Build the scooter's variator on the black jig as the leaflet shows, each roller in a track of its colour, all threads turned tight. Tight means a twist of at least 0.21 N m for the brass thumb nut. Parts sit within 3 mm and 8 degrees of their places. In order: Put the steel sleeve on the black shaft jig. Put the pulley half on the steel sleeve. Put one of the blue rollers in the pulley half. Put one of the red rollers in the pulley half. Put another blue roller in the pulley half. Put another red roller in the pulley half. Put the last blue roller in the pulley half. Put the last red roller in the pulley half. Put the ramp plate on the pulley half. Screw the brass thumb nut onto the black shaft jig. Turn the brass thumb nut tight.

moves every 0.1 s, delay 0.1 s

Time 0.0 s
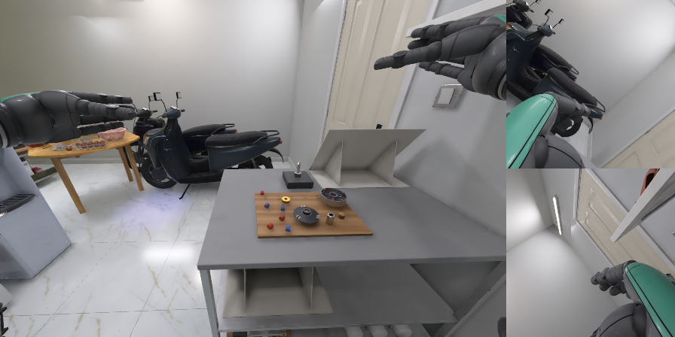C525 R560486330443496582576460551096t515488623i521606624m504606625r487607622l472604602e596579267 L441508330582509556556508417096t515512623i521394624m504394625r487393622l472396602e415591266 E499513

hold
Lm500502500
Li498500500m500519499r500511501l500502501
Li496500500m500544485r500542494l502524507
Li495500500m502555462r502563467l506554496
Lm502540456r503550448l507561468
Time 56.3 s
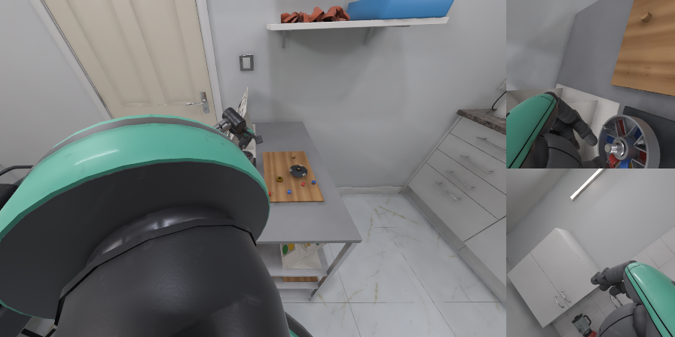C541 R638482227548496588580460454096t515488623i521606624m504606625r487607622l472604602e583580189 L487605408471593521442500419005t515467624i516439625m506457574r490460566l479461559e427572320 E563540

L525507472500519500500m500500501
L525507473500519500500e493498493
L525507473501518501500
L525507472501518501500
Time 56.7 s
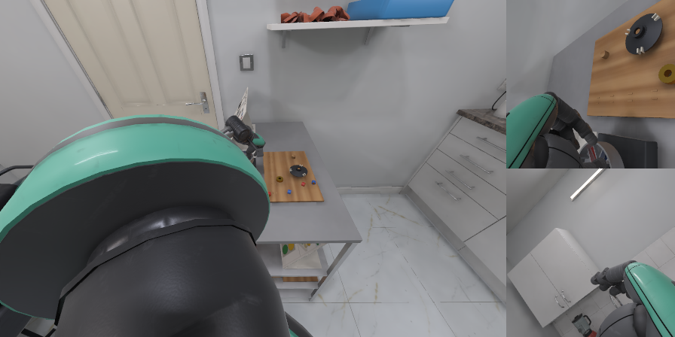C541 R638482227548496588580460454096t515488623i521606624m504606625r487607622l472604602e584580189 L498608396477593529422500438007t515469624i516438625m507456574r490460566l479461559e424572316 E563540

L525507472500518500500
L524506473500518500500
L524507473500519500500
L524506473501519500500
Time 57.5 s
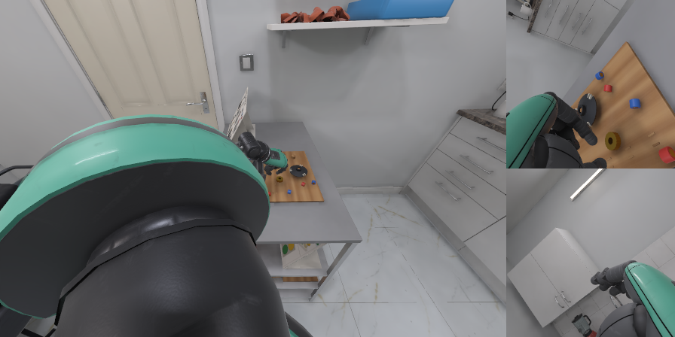C541 R638482227548496588580460454096t515488623i521606624m504606625r487607622l472604602e584580189 L519614373494591540401499487008t515470624i516437625m507456575r490460566l479461559e422570315 E563540

L522510478501518500500
L520512482501518500500
L517515487500518499500
L513518494500517499500
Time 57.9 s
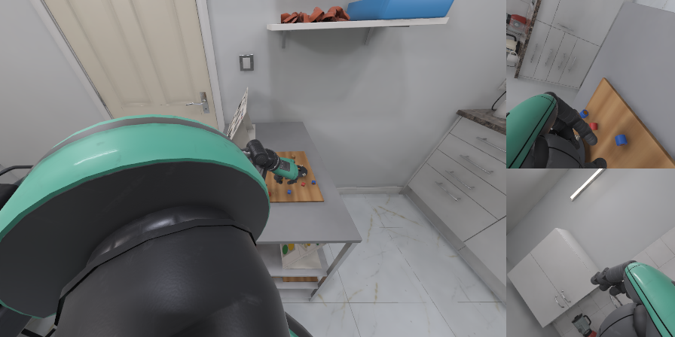C541 R638482227548496588580460454096t515488623i521606624m504606625r487607622l472604602e583580189 L529619365505591542401499514008t515470624i516437625m507456575r490460566l479461559e424567320 E563540

L509518500501515499500
L505515504501511499500
L501510504500506500500
hold
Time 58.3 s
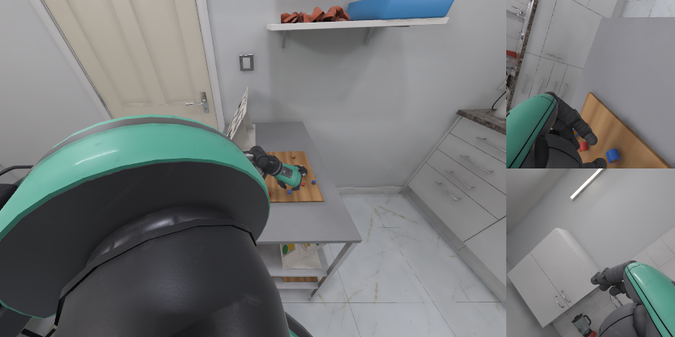C541 R638482227548496588580460454096t515488623i521606624m504606625r487607622l472604602e583580189 L532626364514590540406500533008t515470624i516437625m507456575r490460566l479461559e427563325 E563540

L500500500
hold
hold
L503508504500502500500t500502500i500497500
L506516508500503500500e511494513
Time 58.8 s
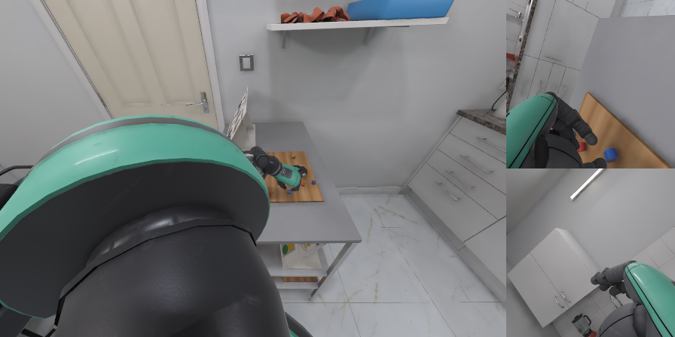C541 R638482227548496588580460454096t515488623i521606624m504606625r487607622l472604602e583580189 L532626365514591540406500534008t515470624i516437625m507456575r490460566l479461559e428563326 E563540

L505519508500503500500e511494513
L502518505e508497508
L500512501
L500503500
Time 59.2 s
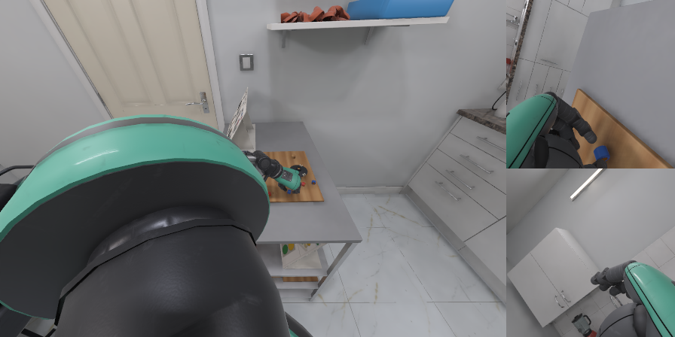C541 R638482227548496588580460454096t515488623i521606624m504606625r487607622l472604602e583580189 L534634367515591539407499537011t515471624i516435625m507456575r490460566l479461559e432561331 E563540

hold
hold
Lt500497500i500502500
Lt500495500i500504500
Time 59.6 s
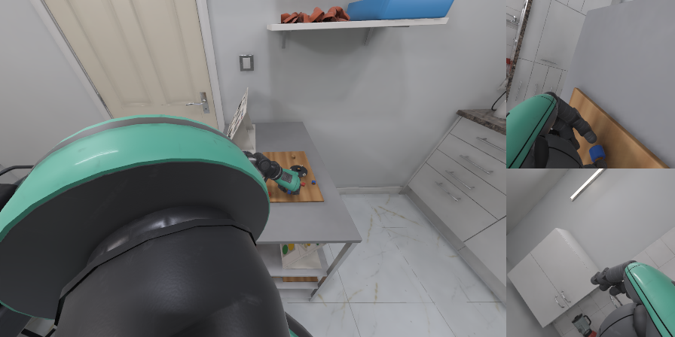C541 R638482227548496588580460454096t515488623i521606624m504606625r487607622l472604602e583580189 L534635368516591540407500537011t515471624i516435625m507456575r490460566l479461559e432561331 E563540

Li500504500
Lt500496500i500504500
Lt500497500i500505500
Lt500496500
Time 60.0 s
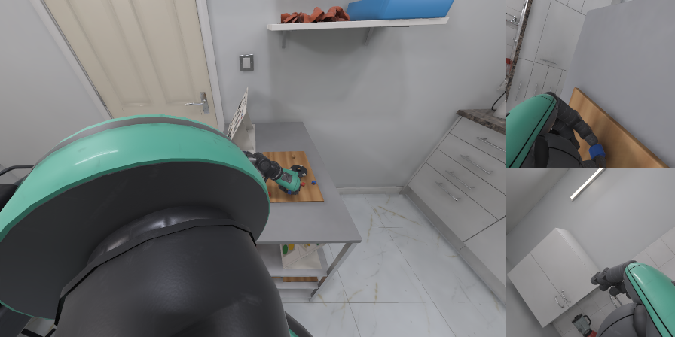C541 R638482227548496588580460454096t515488623i521606624m504606625r487607622l472604602e583580189 L534635368516591539407500537004t515467624i516439626m506456575r490460566l479461559e432561331 E563540

Lt500498499i500503499
Lt501494498i501506498m500500498r500500498l500500499
Lt501489496i502510496m500500497r500500497l501500497
Lm500500497
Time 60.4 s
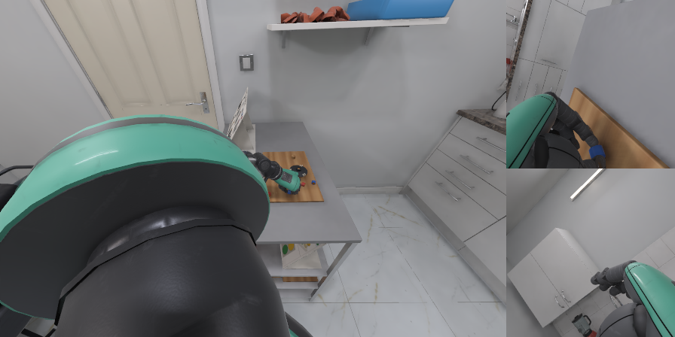C541 R638482227548496588580460454096t515488623i521606624m504606625r487607622l472604602e583580189 L534635368516591539407500537002t515466624i516441625m507456574r490460565l478461559e432561331 E563540

L500498500t501489497i502511497m500500497r500500497l501499497
L500491500m500500497r500500497
L500482500m500500497l500500498
L500468501i501511496m500500497r500499497l500500498
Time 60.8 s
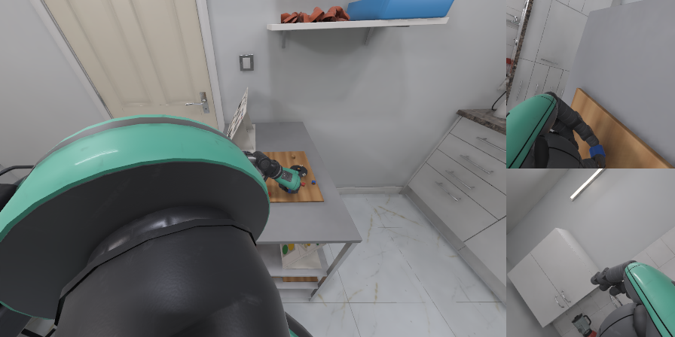C541 R638482227548496588580460454096t515488623i521606624m504606625r487607622l472604602e583580189 L534632368515591539407500537002t515465624i516441626m507456570r490460561l479460555e432561331 E563540

L498458503
L491454509499498500500m500500497r500499497l500499498
L484456516499495500500e491512486
L476461524499494501500m500500497r500499498l500499498e493514486
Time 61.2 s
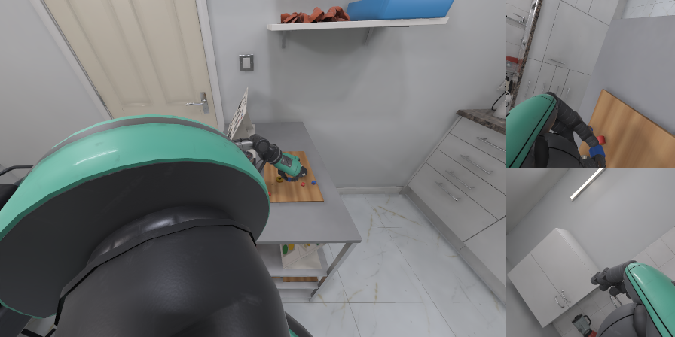C541 R638482227548496588580460454096t515488623i521606624m504606625r487607622l472604602e583580189 L532615370515591539407500536002t515465624i516441625m507456566r490459558l478460553e428561328 E563540

L471467530498493501500e494508490
L468472533498492501500m500499498r500499499l500499499e496501495
L467476533498491501500e497500497
L465481535498491501500e498500498
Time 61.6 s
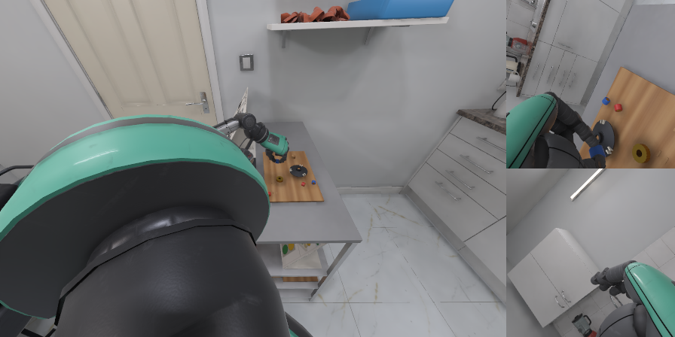C541 R638482227548496588580460454096t515488623i521606624m504606625r487607622l472604602e584580189 L519602382510592539403500526002t515465624i516441625m507455564r490458557l478459551e425565323 E563540

L464487536498491501500e499498500
L463496537498491501500
L463504537499491501500
L464511536499491501500
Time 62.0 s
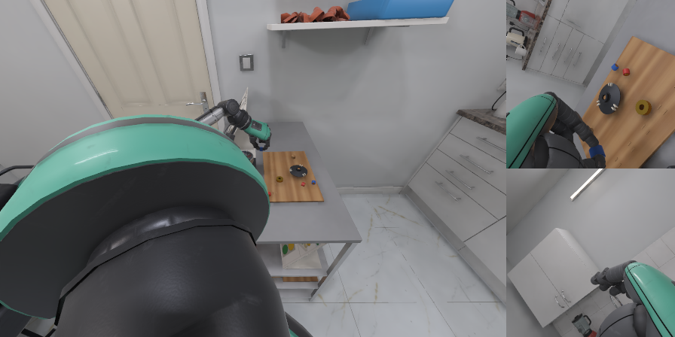C541 R638482227548496588580460454096t515488623i521606624m504606625r487607622l472604602e584580189 L504598398505593537401500513002t515465624i516441625m507455563r490458556l478458551e425564323 E563540

L465516534499491501500
L467519532499492501500e504498506
L471519529499493500500e505497507
L479517522499494500500
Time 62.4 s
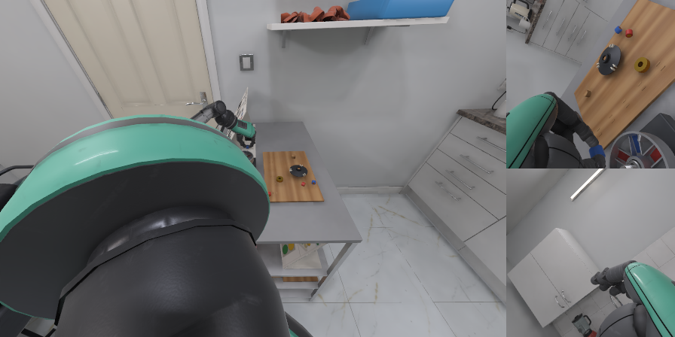C541 R638482227548496588580460454096t515488623i521606624m504606625r487607622l472604602e584579189 L489604412500594535400500501002t515465624i516441625m507455563r490458556l478458551e427564324 E563540

L489512514500496500500
L495507506
L499502502501499501500
hold
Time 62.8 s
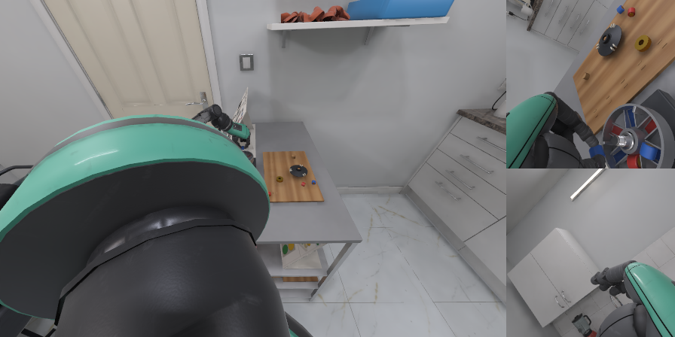C541 R638482227548496588580460454096t515488623i521606624m504606625r487607622l472604602e584580189 L485609417499594534400500496002t515465624i516441625m507455563r490458556l478458551e429564326 E563540

hold
L500506498500499500500
L500513498500498500500
L501517498500498500500
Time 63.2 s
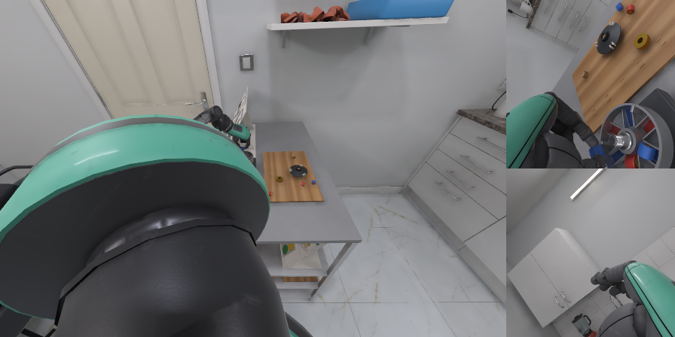C541 R638482227548496588580460454096t515488623i521606624m504606625r487607622l472604602e584580189 L485611417498594534400500494002t515465624i516441625m507455563r490458556l478458551e428565326 E563540

L501517499500498500500
L500515499
L500511500
L500506500
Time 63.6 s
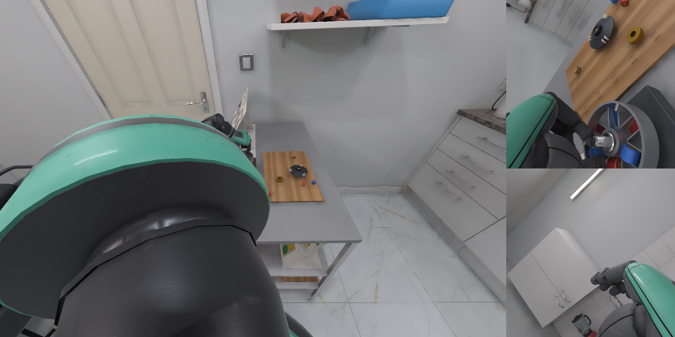C541 R638482227548496588580460454096t515488623i521606624m504606625r487607622l472604602e584580189 L485618417497594534400500492002t515465624i516441625m507455563r490458556l478458551e429567325 E563540

hold
hold
hold
Lt502495498i501505498
Lt501500500i500501500
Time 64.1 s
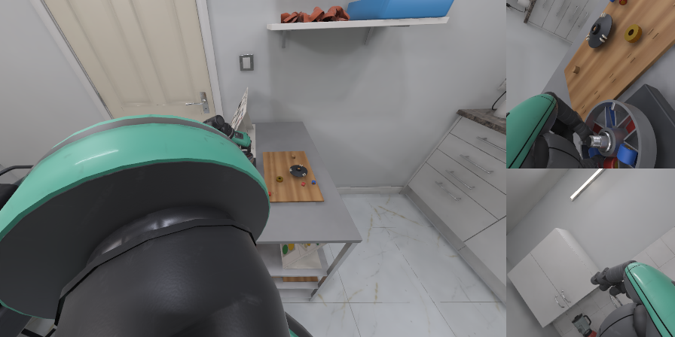C541 R638482227548496588580460454096t515488623i521606624m504606625r487607622l472604602e584580189 L485618417497594534400500492002t514465624i516441625m507455563r490458556l478458551e429567325 E563540

Lt500501500i500499500
Lt500502500i500499500
Lt501503500i500498500
Lt501502500
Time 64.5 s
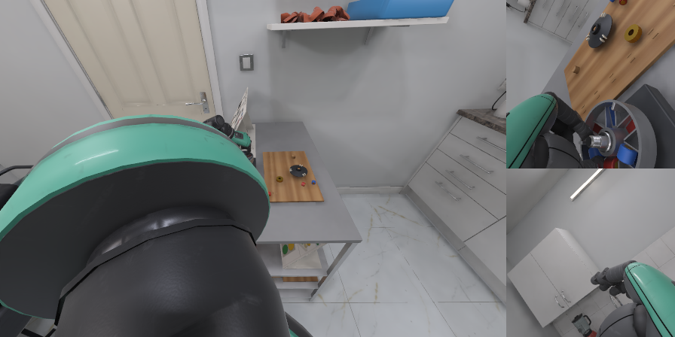C541 R638482227548496588580460454096t515488623i521606624m504606625r487607622l472604602e584580189 L485618417497594534400500492004t513466624i516440626m507455563r490458556l478458551e429567325 E563540

hold
Lt501502501
Lt501503501i499498500
Lt502503501
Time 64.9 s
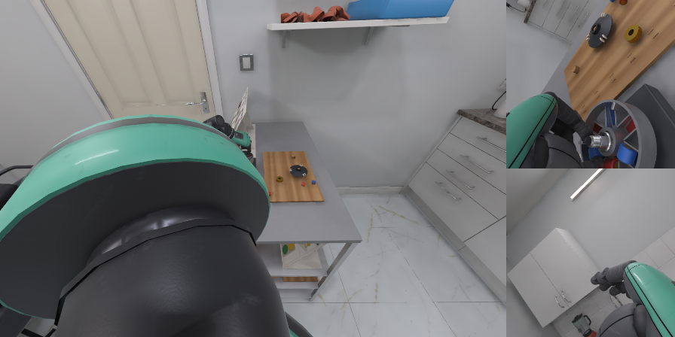C541 R638482227548496588580460454096t515488623i521606624m504606625r487607622l472604602e584580189 L485618417497594534400500492005t513467624i516439625m507455563r490458556l478458551e429567325 E563540

L499495500i500498500
L499488500t502503501
L503477498e496492501
L508466495500502500500t500499500m500500502r500501502l500501501e495490501
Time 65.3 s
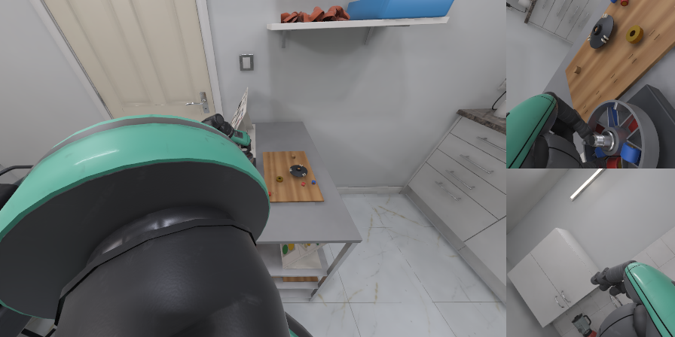C541 R638482227548496588580460454096t515488623i521606624m504606625r487607622l472604602e584580189 L485616417497594534400500492008t515469624i515438625m507455563r490458556l478458551e429567325 E563540

L518469488501506500500m500501507r500501504l500500503e496493500
L530485478501510500500m500501505l500501504e498498499
L538500472501512500500m500503505r500501506e499501498
L541507470501512499500m499501504r500501505l501502505e501503499
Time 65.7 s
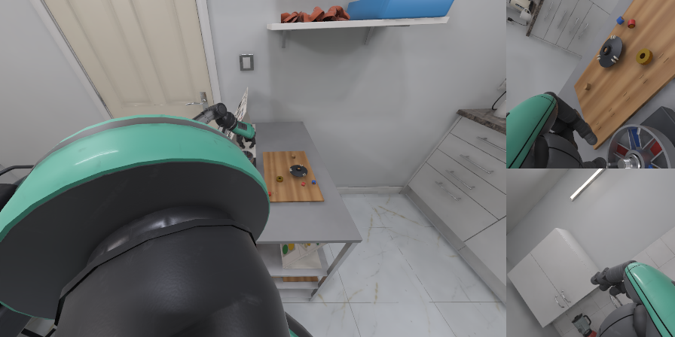C541 R638482227548496588580460454096t515488623i521606624m504606625r487607622l472604602e584579189 L492606412500593536400500500007t515469625i516437625m507456569r490459560l478459554e427564325 E563540

L541509470502513499500r500501505l501502503e502502501
L541509469502513499500r500500502l501501503
L541509469502513499500m500499502r500500501
L541508470501513499500
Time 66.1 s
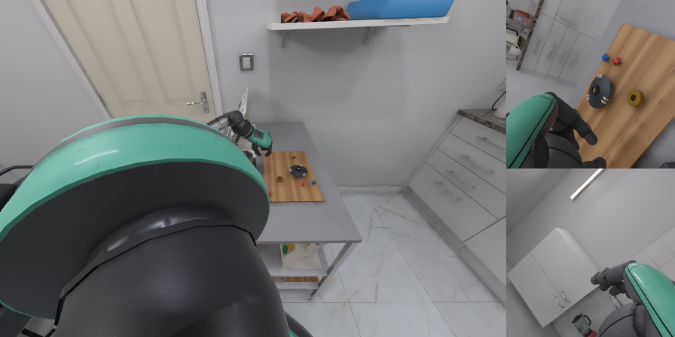C541 R638482227548496588580460454096t515488623i521606624m504606625r487607622l472604602e584580189 L510609399506592538402499519006t515469624i516437625m506457572r490460566l479461558e428565326 E563540

L541509470501513499500l500500501e509495511
L540509470502513499500m500500501e510493512
L540510471502513499500e513492514
L541511472502513498500e517489517
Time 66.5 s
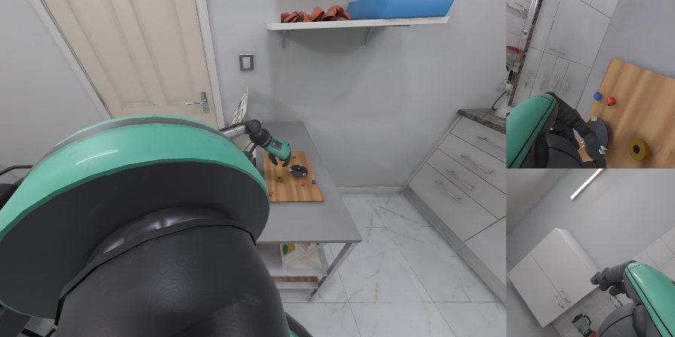C541 R638482227548496588580460454096t515488623i521606624m504606625r487607622l472604602e584579189 L527613386514591538407499537007t515469624i516437625m506457574r490460566l479461559e432563330 E563540

L540516476501514498500
L536521483501514498500
L526522492501512498500t500501500
L515520500501508498500
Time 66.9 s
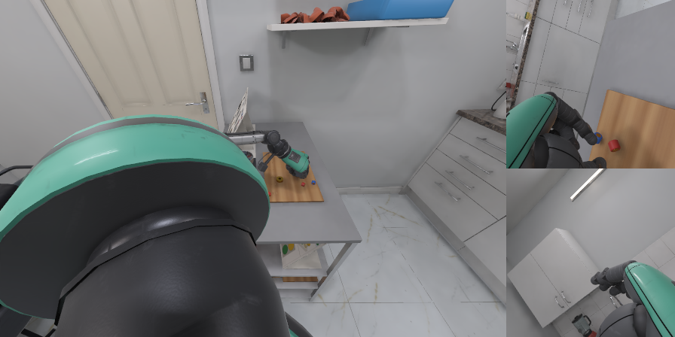C541 R638482227548496587580460454096t515488623i521606624m504606625r487607622l472604602e583580189 L544621375523590536416499554007t515468624i516437625m506457574r490460566l479461560e441558338 E563540

L507514503501505499500
L502507502
Le501500501
L500500500
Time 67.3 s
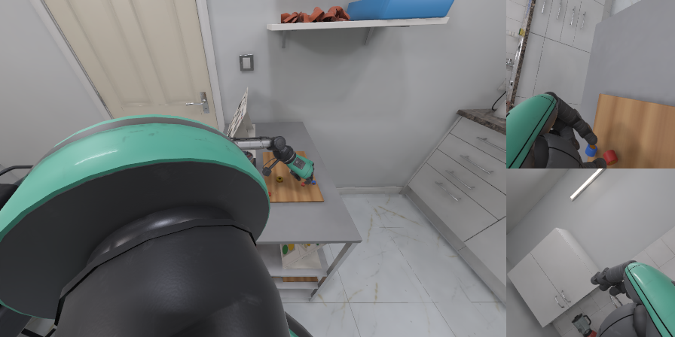C541 R638482227548496588580460454096t515488623i521606624m504606625r487607622l472604602e583580189 L548626376527590535421499561007t515469625i516437625m506457574r490460566l479461560e446562339 E563540

hold
hold
hold
L503507505t500502500i499498500
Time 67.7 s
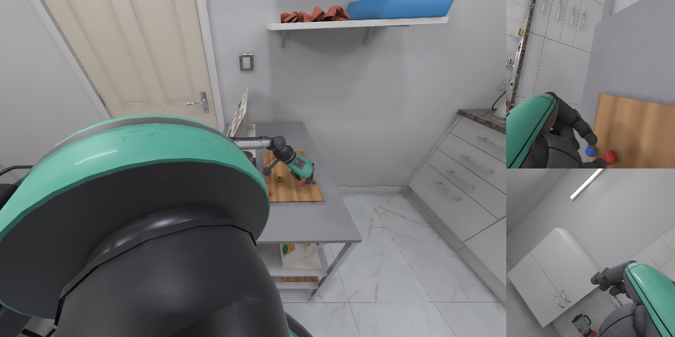C541 R638482227548496588580460454096t515488623i521606624m504606625r487607622l472604602e584579189 L548626376527590536421499561008t515469625i516437625m506457574r490460566l479461560e446561340 E563540

L507515508
L508519507
L505518504500499500500i500499500
L502511502
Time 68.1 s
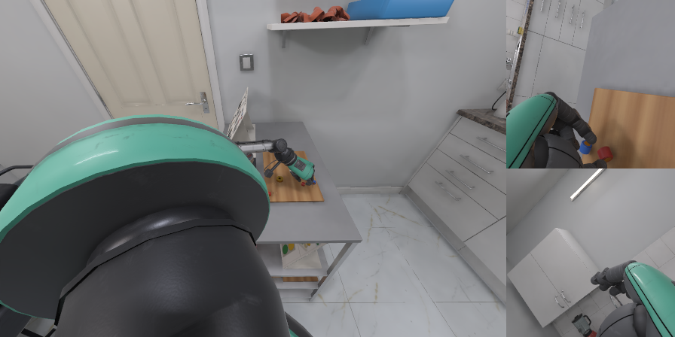C541 R638482227548496588580460454096t515488623i521606624m504606625r487607622l472604602e584579189 L550631378527590535421500561010t515471625i515435625m506457574r490460566l479461560e450567339 E563540

hold
hold
hold
hold
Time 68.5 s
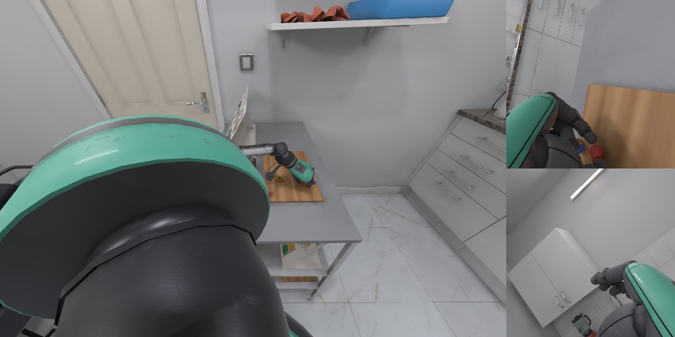C541 R638482227548496588580460454096t515488623i521606624m504606625r487607622l472604602e584579189 L551634379526590536420500560010t515471624i515435625m506457574r490460566l479461560e451569338 E563540

hold
Lt500494500i500505500
hold
Li500505500
Lt500495500i500505500
Lt500497499i500503499
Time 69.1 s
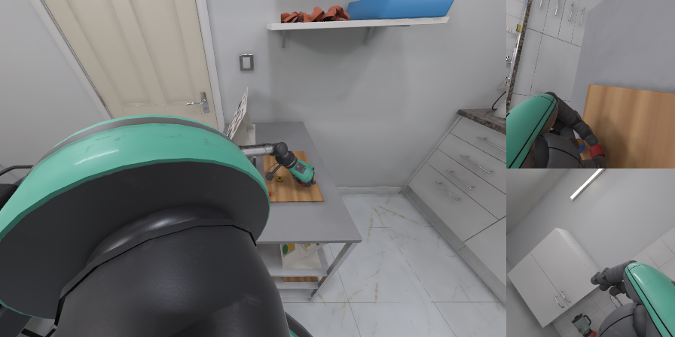C541 R638482227548496588580460454096t515488623i521606624m504606625r487607622l472604602e584579189 L551634379526590536420500560004t515466625i515439626m506457574r490460566l479461560e451569338 E563540

Lt501493498i501507498m500500498r500500499l500500499
Lt502489496i502511496m500500497r500500497l501500497
Lm500500497
L500495500t501488496i502512496m500500497r500500497l501499497
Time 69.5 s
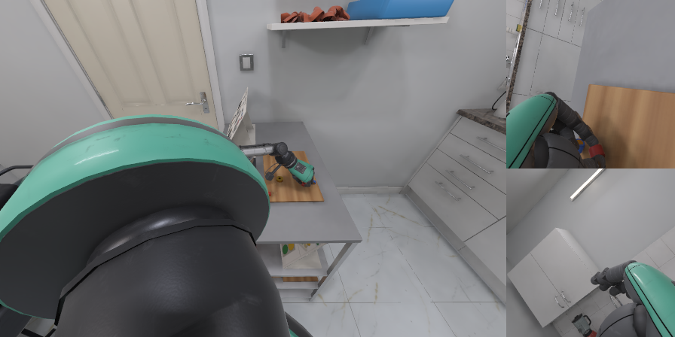C541 R638482227548496588580460454096t515488623i521606624m504606625r487607622l472604602e584579189 L551634379526590536420500560002t515465624i516441626m506456573r490460565l479461558e451569338 E563540

L500487500m500500497r500500497l501499497
L499474501m500500497
L497462502499499500500m500500497r500500497l500500498e491472508
L488458506497496502500
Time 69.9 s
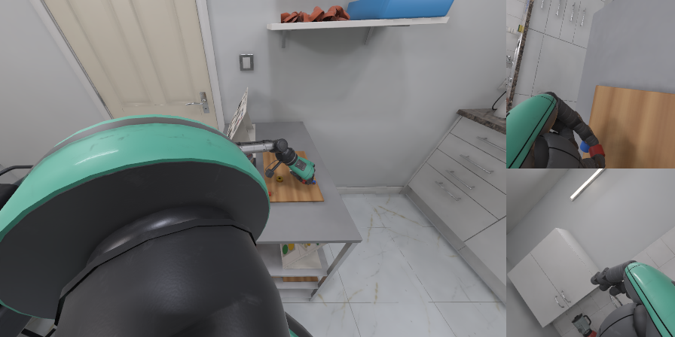C541 R638482227548496588580460454096t515488623i521606624m504606625r487607622l472604602e584579189 L551629379526590536420500560001t515465624i516441625m506456569r490460561l479460555e450566339 E563540

L477462510494493504500m500500497r500499497l500500498e484469503
L467473514492490505500e483491495
L460484518490488506500m500500497l500499498e483507489
L456491521489486506500e485509489
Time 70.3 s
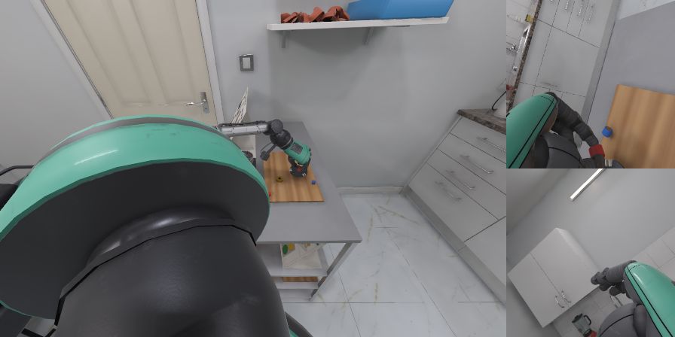C541 R638482227548496588580460454096t515488623i521606624m504606625r487607622l472604602e583580189 L542614382520593531415500553001t515465624i516441625m506456566r491460558l479460553e443555340 E563540

L455494521489486506500m500499498r499499499
L454495520488486506500
L454494520488486505500
L454495520488486504500m500500499r500498499l500499499
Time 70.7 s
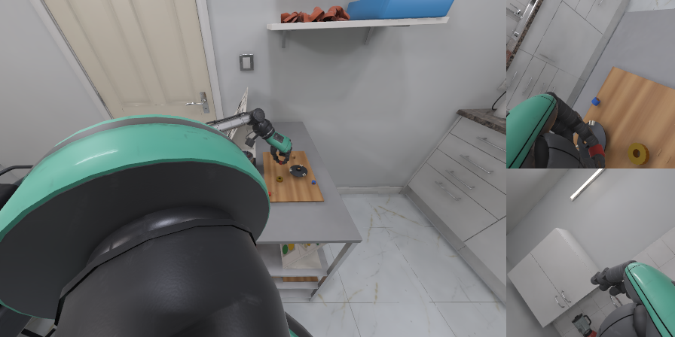C541 R638482227548496588580460455096t515488623i521606624m504606625r487607622l472604602e584580189 L524610390507598519406500535002t515465624i516441625m506455564r490459557l478459551e438559336 E563540

L454496520488485504500
L454496520487485503500
L454496520487486503500
L456497519488487502500e501492504
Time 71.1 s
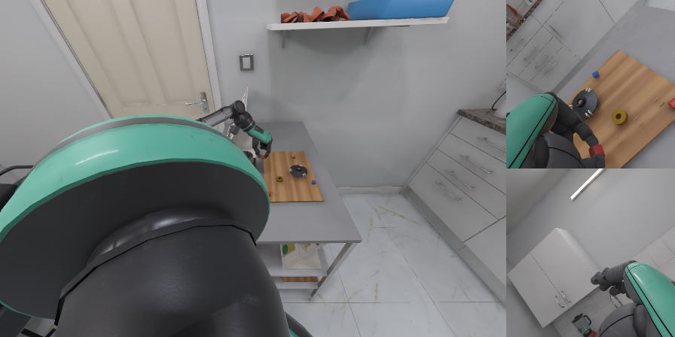C541 R638482227548496588580460454096t515488623i521606624m504606625r487607622l472604602e584580189 L505608398501600502401501515002t515465624i516441625m507455563r490457556l478458551e436560334 E563540

L459499517488487501500
L467502513490488501500
L479506508493492501500
L489506503496495501500
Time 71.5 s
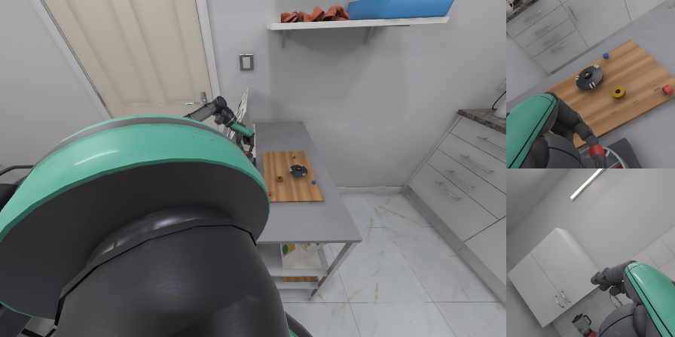C541 R638482227548496588580460454096t515488623i521606624m504606625r487607622l472604602e584579189 L488607405501599485400501496002t515465624i516441625m507455563r490457556l478458550e437557336 E563540

L496503501
hold
hold
hold
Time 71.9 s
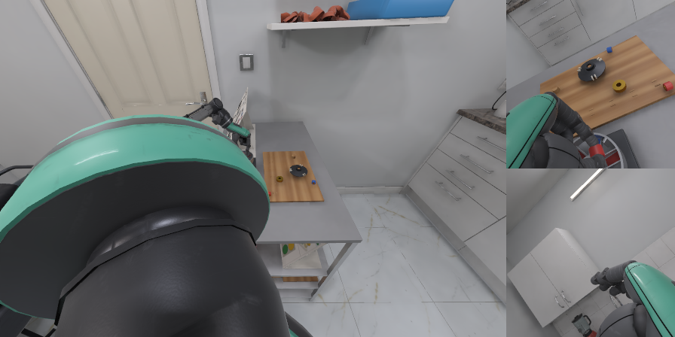C541 R638482227548496588580460454096t515488623i521606624m504606625r487607622l472604602e584579189 L485609406501598482400500492002t515465624i516441625m507455563r490457556l478458550e437557336 E563540

L500507499500498500500
L500514498500497500500
L500518498500497500500
L500517499500497500500
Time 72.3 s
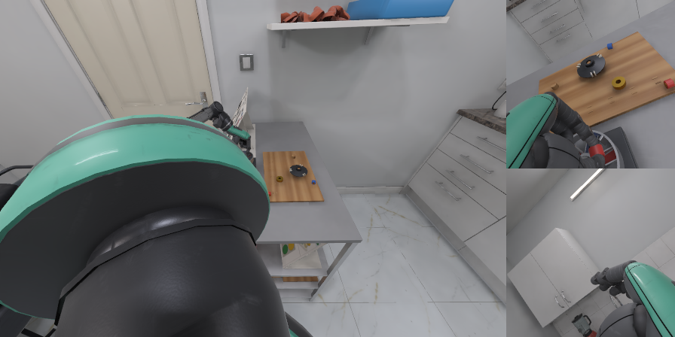C541 R638482227548496588580460454096t515488623i521606624m504606625r487607622l472604602e584579189 L486612405502598481401500489002t515465624i516441625m507455563r490457556l478458550e437558336 E563540

L500515499
L500511500
L500507500
L499506499
